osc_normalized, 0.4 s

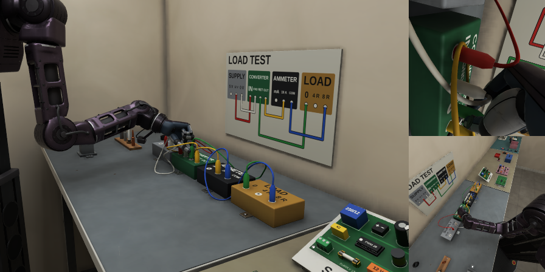R 182 -526 74, -66 -53 -53, 64 -77 -2, 0, tips 11 31 104, 13 50 105, 6 38 53, -8 36 47, -18 35 43. Base. Camera -820 -587 337, 98 2 -21, 2 -100 0

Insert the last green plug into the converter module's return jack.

[0.002, 0.000, 0.035, 0.057, -0.074, 0.000, 1.00, -0.019, -0.165, 0.070, -0.036, 0.164, 0.073, 0.000, -0.007, 0.038, 0.001, -0.011, 0.035, 0.001, -0.010, 0.022, 0.000, 0.000, 0.000]
